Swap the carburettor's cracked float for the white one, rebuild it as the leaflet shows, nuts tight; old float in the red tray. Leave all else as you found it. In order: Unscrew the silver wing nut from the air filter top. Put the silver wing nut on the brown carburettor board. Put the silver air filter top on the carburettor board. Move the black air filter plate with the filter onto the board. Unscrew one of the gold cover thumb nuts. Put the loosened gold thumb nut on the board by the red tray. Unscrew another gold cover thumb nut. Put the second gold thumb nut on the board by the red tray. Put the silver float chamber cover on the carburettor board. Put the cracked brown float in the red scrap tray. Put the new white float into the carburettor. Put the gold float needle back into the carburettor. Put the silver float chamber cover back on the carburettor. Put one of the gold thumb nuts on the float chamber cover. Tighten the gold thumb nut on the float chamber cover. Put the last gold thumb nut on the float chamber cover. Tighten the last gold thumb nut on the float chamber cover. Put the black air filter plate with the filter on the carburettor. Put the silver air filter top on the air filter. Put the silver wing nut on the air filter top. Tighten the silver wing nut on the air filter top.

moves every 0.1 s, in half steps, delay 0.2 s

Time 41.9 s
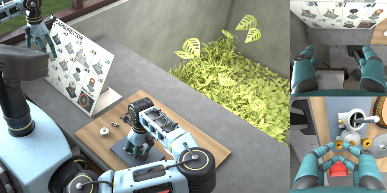C543 R502737427500600500550500587016t519484630i519516631m481506628r481494628e534666359 L399694520500600500572500431112t519566631i519434631m481434631r481566631e337659480

Rt500497500i500503500m500503500r500497500
R500500498t500495500i500505500m500505500r500495500
R500498498500498500500m500504500
Rt500498500i500502500m500508501r500493501
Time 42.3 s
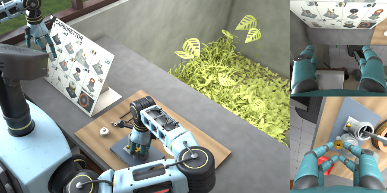C543 R502737428500600500533500594024t519480631i519520631m481509628r481490628e534666359 L399694520500600500572500431112t519566631i519434631m481434631r481566631e337659480

R500498498m500509502r500492502
R499500496500508500500m500509502r500492502
R496500489500550500500m500507502r500494502
R491500483500598500500i500501500r500496501
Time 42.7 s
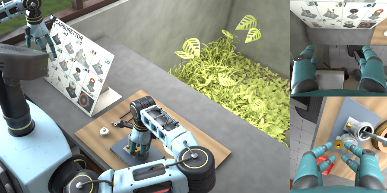C543 R502737428500600500534500594026t519479631i519521631m481517629r481483629e534666359 L399694520500600500572500431112t519566631i519434631m481434631r481566631e337659480

R486500480500632500500t500499500r500497501e499496494
R483500483500644500500e498492498
R482500487502646500500i500503501e496488503
R479500493502648500500t500504501i500497501m500496501r500504501e495488509
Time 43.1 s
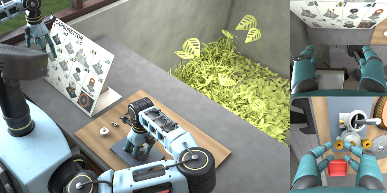C543 R500737425500600500585500553026t519478631i519520630m481521631r481479631e534665358 L398694520500600500572500431112t519566631i519434631m481434631r481566631e337659480

R477500498500648500500r500504500e496488513
R476498502500640500500t500504500i500495500m500496500r500505500e495490519
R482498503500604500500i500499500m500499500r500502500e496492515
R492500499500552500500t500506498i500493498m500492498r500508498e499496506
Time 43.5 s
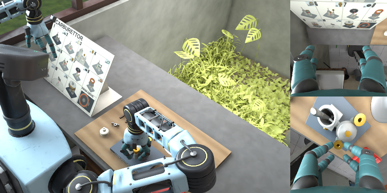C543 R496737425500600500591500459020t519482631i519518631m481518631r481483631e533663360 L399694520500600500572500431112t519566631i519434631m481434631r481566631e337659480

R503500495500476500500t500510497i500485495m500485495r500514495e501500496
R515500491500412500500t500513495i500479491m500481492r500519492
R521500492500372500500
R524498496500356500500t500513495i500480491m500490495e506512485
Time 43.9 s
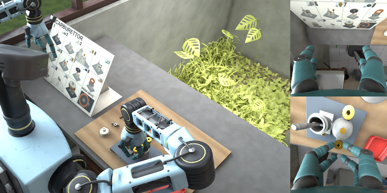C543 R496737425500600500594500466016t519484631i519516631m481506628r481494628e533663360 L399694520500600500572500431112t519566631i519434631m481434631r481566631e337659480

R523498502500354500500e504508489
R521498507500352500500e502506498
R520498511500352500500e502508500
R516498513500360500500t499510497i500485494m500493497r500507497e501508506
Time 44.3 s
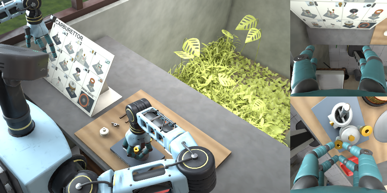C543 R500737425500600500581500559015t519484630i519516631m481506627r481494627e534665358 L399694520500600500572500431112t519566631i519434631m481434631r481566631e337659480

R510498510500396500500t500503499i500495498m500498499r500502499
R505498505500448500500t500499500i500501500m500501500r500499500
R497500494500524500500t500497500i500503500m500503500r500497500
R491500485500588500500t500495500i500505500m500505500r500495500
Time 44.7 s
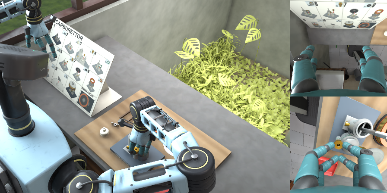C543 R502737427500600500538500593019t519482631i519518631m481507628r481493628e534666359 L399694520500600500572500431112t519566631i519434631m481434631r481566631e337659480

R486500480502628500500t500495500i500505500m500510502r500490502e499492492
R483500483502644500500t500497500m500511503r500489503e497488496
R480500487500646500500m500509502r500491502e498486500
R478500492500648500500t499505500i500497501m500500502r500501502e497492509
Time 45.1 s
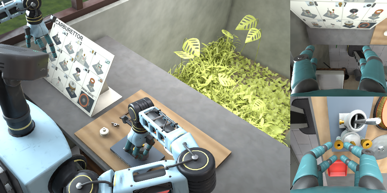C543 R500737425500600500585500553026t519478631i519520631m481515629r481485629e534665358 L399694520500600500572500431112t519566631i519434631m481434631r481566631e337659480

R475500498500648500500r500503501e496490515
R476498502500640500500t500505500i500495500e495490519
R482498503500604500500m500499500r500500501e496490515
R492498501500554500500t500504499i500493498m500494498r500506498e497494509
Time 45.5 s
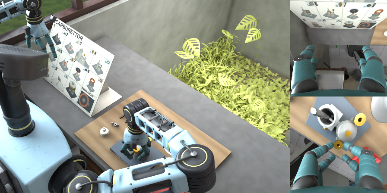C543 R496737425500600500591500459019t519482631i519518631m481516631r481485631e533663360 L399694520500600500572500431112t519566631i519434631m481434631r481566631e337659480

R505500495500476500500t500508497i500485495m500487495r500513495e501502496
R515500491500412500500t500512495i500479491m500481492r500519491
R521500492500370500500t500512495m500486493
R524498496500356500500t500513495i500480491m500489495r500511495e504512487
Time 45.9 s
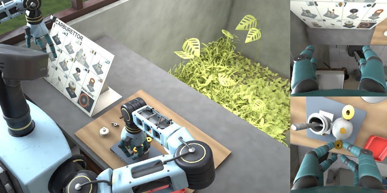C543 R496737425500600500594500466016t519484631i519516631m481506628r481494628e533663360 L399694520500600500572500431112t519566631i519434631m481434631r481566631e337659480

R523498502500354502500m500490495e503508491
R521498507500352500500e502508498
R520498511500352500500e501508504
R515498514500360500500t500509496i500485494m500492496r500508496e501506506
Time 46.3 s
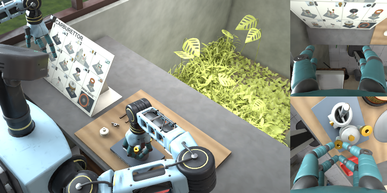C543 R500737425500600500587500550015t519484630i519516631m481506628r481494628e534665358 L399694520500600500572500431112t519566631i519434631m481434631r481566631e337659480

R510498510500396500500t500503499i500495498m500497499r500503499
R505498505500446500500t500499500i500501500m500501500r500499500
R497500494502524500500t500497500i500503500m500503500r500497500
R491500485502588500500t500495500i500505500m500505500r500495500
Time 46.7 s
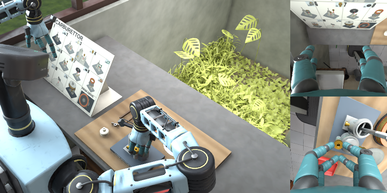C543 R502737427500600500537500593019t519482631i519517631m481507628r481493628e534666359 L399694520500600500572500431112t519566631i519434631m481434631r481566631e337659480

R484500480502630500500t500494500i500505500m500510502r500489502e499494494
R483500483500644500500t500497500m500511502r500489502e499490496
R480500487500646500500m500510502r500490502e497486505
R478500492500648502500t500504501i500496501m500499502r500501502e495488509
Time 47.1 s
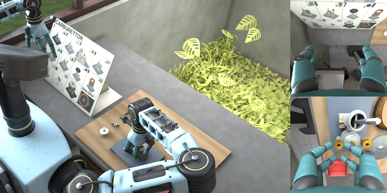C543 R500737425500600500590500543028t519477631i519521631m481517630r481483630e534665358 L399694520500600500572500431112t519566631i519434631m481434631r481566631e337659480

R477500496500648500500i500495500m500498501r500502501e496488513
R478498502500640500500t500504501i500495500m500496501r500504501e495488517
R482498503500604500500t500506500i500496500
R492498501500552500500t500504498i500494498m500495498r500505498
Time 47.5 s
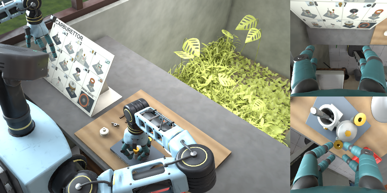C543 R496737425500600500595500468021t519481632i519518631m481516631r481484631e533663360 L399694520500600500572500431112t519566631i519434631m481434631r481566631e337659480

R503500495500476500500t500508497i500487495m500488495r500512495
R515500491500412500500t500511495i500479491m500482492r500518492
R521500492502370500500t500512495m500485493r500515493e504510485
R522498496500356500500t500513495i500480491m500489495r500511495e506510485
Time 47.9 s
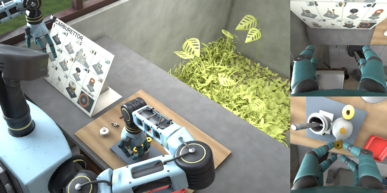C543 R497737425500600500597500475016t519484631i519516631m481506628r481494628e533664360 L399694520500600500572500431112t519566631i519434631m481434631r481566631e337659480

R523498502500354500500e503510493
R521498507500354500500e502510498
R520498511500352500500e502506500
R515498514500360500500t500509497i500484494m500492497r500508497e501506506
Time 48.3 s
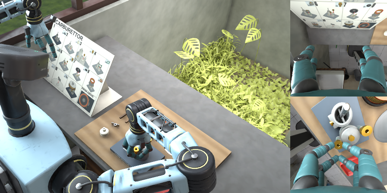C543 R500737425500600500587500550015t519484630i519516631m481506628r481494628e534665358 L399694520500600500572500431112t519566631i519434631m481434631r481566631e337659480

R510498510500396500500t500503499i500495498m500497499r500503499e500508510
R505498505500438500500t500499500i500501500m500501500r500499500e499506508
Rt500497500i500503500m500503500r500497500
R500500498t500495500i500505500m500505500r500495500
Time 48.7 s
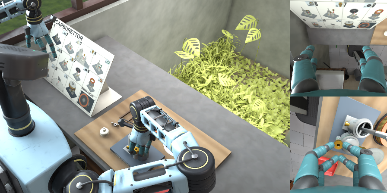C543 R502737428500600500535500594019t519482631i519517631m481507628r481493628e534666359 L399694520500600500572500431112t519566631i519434631m481434631r481566631e337659480

Rt499494500i500505500m500510501r500490501
Rt499498500i500503500m500511502r500489502
Rm500510502r500490502
R499498496500508500500
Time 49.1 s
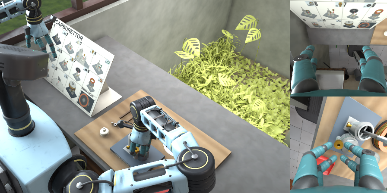C543 R502737428500600500533500594028t519477631i519522631m481515629r481485629e534666359 L399694520500600500572500431112t519566631i519434631m481434631r481566631e337659480

R496498490500548500500m500504501r500496501
R491498485500596500500e499490494
R487500482502630500500
R483500483502644500500
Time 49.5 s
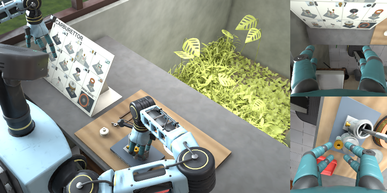C543 R501737426500600500563500578025t518478631i519520631m481521631r481479631e534666359 L399694520500600500572500431112t519566631i519434631m481434631r481566631e337659480

R482500487502648500500e498492500
R478500492500648502500t500504500i500496500m500496500r500504500e495488509
R477500496500648502500e494484513
R476498502500640500500t500504500m500496500r500504500
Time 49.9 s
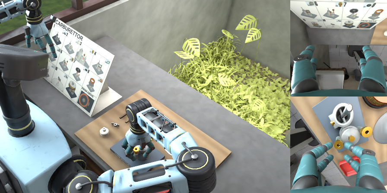C543 R498737425500600500600500500023t518480631i519520631m481520631r481480631e533664359 L399694520500600500572500431112t519566631i519434631m481434631r481566631e337659480

R482498503500604500500t500502500i500496500m500496500r500504500
R492500501500554500500i500497499m500497499r500503499
R503500495500476500500t500506498i500489496m500491497r500509497
R513500492500412500500t500511496i500482493m500485494r500515494
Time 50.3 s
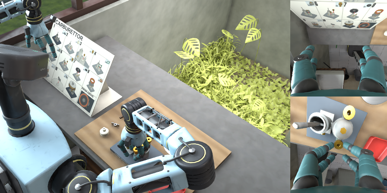C543 R495737425500600500585500447019t518482631i519518631m481516630r481484630e533663361 L399694520500600500572500431112t519566631i519434631m481434631r481566631e337659480

R521500492500370500500t500511495i500481492m500485493r500515493e507512481
R524498496500356500500t500512496i500480492m500488495r500512495e504512487
R523498502500352500500t500512496e504508489
R521498507500352500500e502508498
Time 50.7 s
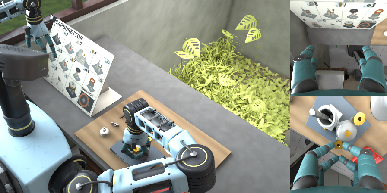C543 R498737425500600500600500508016t518484630i519516630m481506627r481494627e533664359 L399694520500600500572500431112t519566631i519434631m481434631r481566631e337659480

R520500511500352500500e501508504
R515498514500360500500t500509497i500485494m500494497r500506497e500508510
R510498510500396500500t500503499i500495498m500498499r500502499e500508510
R505498505500448500500t500499500i500501500m500501500r500499500e501502504
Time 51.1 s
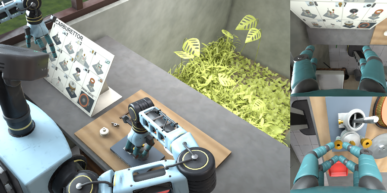C543 R502737427500600500557500582016t519484630i519516631m481506627r481494627e534666359 L399694520500600500572500431112t519566631i519434631m481434631r481566631e337659480

R499500492500524500500t500497500i500503500m500503500r500497500
R491500485502588500500t500496500i500504500m500504500r500496500
R484500480502630500500e499492492
R481500483502644500500t500499500e497486496
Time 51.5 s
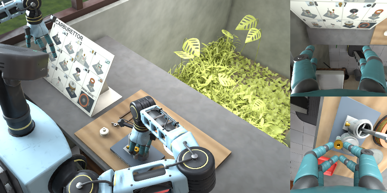C543 R502737427500600500555500583022t519481631i519519631m481509627r481491627e534666359 L399694520500600500572500431112t519566631i519434631m481434631r481566631e337659480

R480500487500646500500i500503500
R478500492500646500500t500504501i500496501m500504504r500496504
R477498498500648500500
R478498502500640500500t500504500e495486517
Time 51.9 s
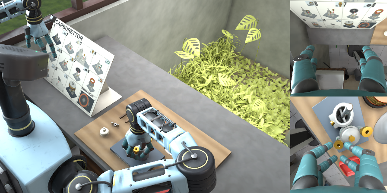C543 R498737424500600500600500500022t519481631i519519631m481512629r481488629e533664359 L399694520500600500572500431112t519566631i519434631m481434631r481566631e337659480

R484498503500604502500t500503499i500496499m500499500r500501500
R492500501500554500500t500507497i500489495m500491496r500509496
R503500495500476500500t500512495i500482492m500484493r500516493
R513500492500412500500t500512495i500481491m500485493r500515493
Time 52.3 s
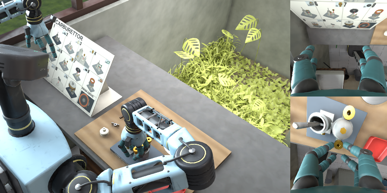C543 R495737425500600500585500448017t519484631i519517631m481510629r481490629e533663361 L399694520500600500572500431112t519566631i519434631m481434631r481566631e337659480

R521498492500370500500t500513496i500480492m500489495r500511495e507512481
R524498496500356500500t500512495e504510487
R523498502500354500500e504506489
R521498507500352500500t500513495i500481492e503508495
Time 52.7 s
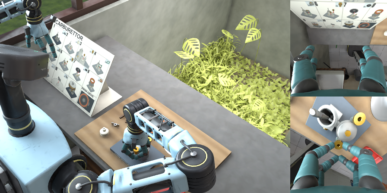C543 R498737425500600500600500508015t519484631i519516631m481506628r481494628e533664359 L399694520500600500572500431112t519566631i519434631m481434631r481566631e337659480

R520498511500352500500e501508504
R516498513500360500500t500509497i500485494m500492497r500508497e501508506
R510498510500396500500t500503499i500495498m500497499r500503499
R503498506500448500500t500499500i500501500m500501500r500499500
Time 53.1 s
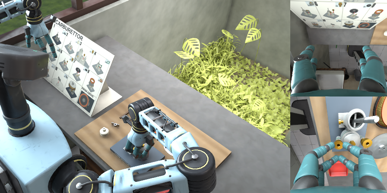C543 R502737427500600500549500587016t519484631i519516631m481506628r481494628e534666359 L399694520500600500572500431112t519566631i519434631m481434631r481566631e337659480

R497500494502524500500t500497500i500503500m500503500r500497500
R491500485502588500500t500495500i500505500m500505500r500495500
R486500480502628500500t500494500i500505500m500510502r500490502e499492492
R483498483500644500500t500497500i500503500m500511502r500489502e498488498
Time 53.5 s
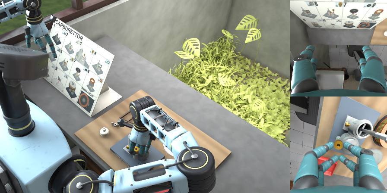C543 R502737427500600500555500583022t519481631i519519631m481509628r481491628e534666359 L399694520500600500572500431112t519566631i519434631m481434631r481566631e337659480

R480500487500648502500i500504500m500510502r500490502e496486503
R479500493500648502500t500504500i500496500m500500501r500500501e497488507
R475500496500648500500e496492515
R476498502500640500500t500504500m500497501r500503501e495490519
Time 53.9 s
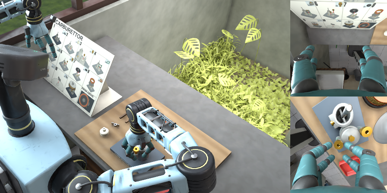C543 R498737425500600500599500511027t519478631i519521631m481519630r481481630e533664359 L399694520500600500572500431112t519566631i519434631m481434631r481566631e337659480

R482498503500604500500t500504500i500496500m500498500r500502500
R492500501500552500500t500504500i500501500m500499500
R503500495500476500500t500502499i500494498m500495498r500505498
R515500491500412500500t500506497i500486494m500488495r500512495
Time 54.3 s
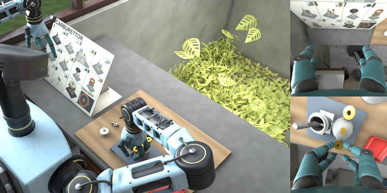C543 R495737425500600500585500447019t519483631i519518631m481515631r481484631e533663361 L399694520500600500572500431112t519566631i519434631m481434631r481566631e337659480

R521500492500370500500t500511495i500479491m500482492r500518492e505508483
R524498496500356500500i500481492m500486494r500514494e505508483
R523498502500354500500t500511496i500481493m500490496r500510496e503506491
R521498507500352500500e503510495
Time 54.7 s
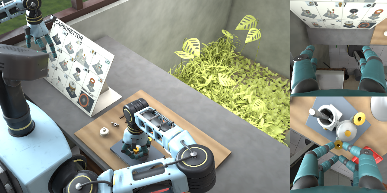C543 R499737425500600500598500519016t519484630i519516630m481506627r481494627e533664359 L399694520500600500572500431112t519566631i519434631m481434631r481566631e337659480

R518498511500352500500e502508502
R515498514500360500500t500508498i500486495m500493497r500507497e501506506
R510498510500396500500t500503499i500495498m500498499r500502499
R505498505500438500500t500499500i500501500m500501500r500499500
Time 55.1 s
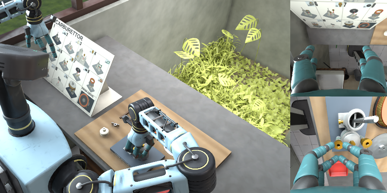C543 R502737427500600500550500587016t519484630i519516631m481506628r481494628e534666359 L399694520500600500572500431112t519566631i519434631m481434631r481566631e337659480

Rt500497500i500503500m500503500r500497500
R500500498t500496500i500504500m500504500r500496500
hold
Rt500499500m500506501r500494501
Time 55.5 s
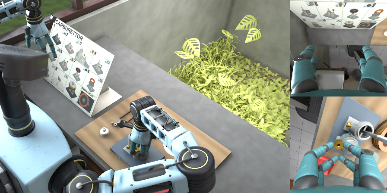C543 R502737428500600500533500594022t519481630i519519631m481509628r481491628e534666359 L399694520500600500572500431112t519566631i519434631m481434631r481566631e337659480

Rm500508502r500492502
R499500496500508500500t499499500i500501500m500509502r500491502
R496498490500548500500m500508502r500492502
R491500485502596500500t500499501i500501500
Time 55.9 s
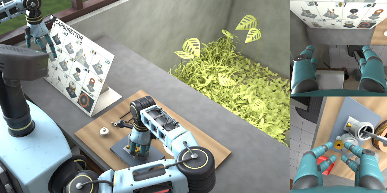C543 R502737427500600500536500593026t519479630i519521631m481517630r481483630e534666359 L399694520500600500572500431112t519566631i519434631m481434631r481566631e337659480

R487498482502630500500e500492490
R483500483502644500500e497488496
R482500487500648500500i500503501e497488505
R478500492500648500500t500506500i500496501m500496501r500504501e497490509
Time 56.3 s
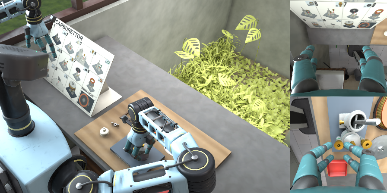C543 R500737425500600501590499543026t519478631i519521631m481521631r481479631e534665358 L399694520500600500572500431112t519566631i519434631m481434631r481566631e337659480

R475500496500648500500i500495500e496490515
R476498502500640500500t500506500i500494500m500496500r500504500e495490519
R484498503500604500500t500502499i500498499e496492515
R494498501500552502500t500506498i500491497m500492497r500508497e497496507
